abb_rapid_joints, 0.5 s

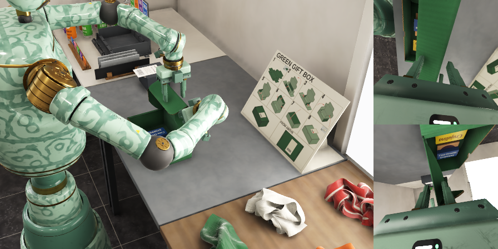R joints 54 41 -59 82 135 -76 -53, 490 -114 1003, -5 83 -56, -100 -7 -1, 30. L joints 93 1 -97 72 122 -99 10, 477 -45 1039, 0 -1 -100, 100 -2 0, 56. Torso joints 412. Base. Camera -85 -1291 1903, 36 73 -59, 90 -44 -1
T_ROB_R: MoveAbsJ [54.4,40.7,-59.4,82.4,134.8,-75.8,-52.8], vmax, fine, tool0;
T_ROB_R: g_MoveTo 29.9;
T_ROB_L: MoveAbsJ [92.6,0.9,-96.8,71.8,121.7,-99.5,10.2], vmax, fine, tool0;
T_ROB_L: g_MoveTo 56.5;
Set_torso [411.6];
Set_base [0.0,0.0,0.0];

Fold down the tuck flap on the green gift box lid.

T_ROB_R: MoveAbsJ [52.9,43.2,-58.7,84.1,135.4,-75.9,-53.7], vmax, fine, tool0;
T_ROB_R: g_MoveTo 45.2;
T_ROB_L: MoveAbsJ [92.4,1.0,-96.7,71.9,121.2,-99.0,10.0], vmax, fine, tool0;
T_ROB_L: g_MoveTo 56.4;
Set_base [0.0,0.1,0.0];
